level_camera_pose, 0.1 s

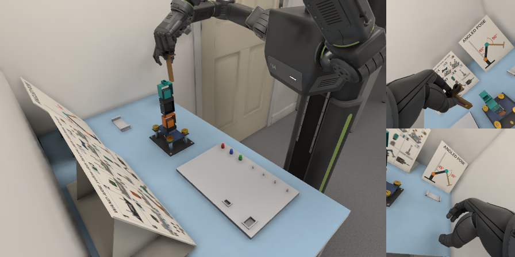R -133 345 999, 0 100 0, -96 0 -29, 35, tips 13 15 105, 20 62 105, 6 63 106, -8 34 55, -18 33 50. L -82 219 687, 1 100 -1, 78 0 63, 0, tips 13 -32 104, 13 -47 105, 5 -38 53, -8 -35 47, -18 -35 43. Base. Camera 557, -2 57 82, 100 4 0
R467586500500600500404500471035t500500500i500500500m500500500r500500500l500500500 L479555422501600499578500563000t500500500i500500500m500500500r500500500l500500500 B500500500

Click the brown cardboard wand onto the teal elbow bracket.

Rt500499500i500501500l500500499 L474553431500600499578500563000t502482493i504518492m500501500
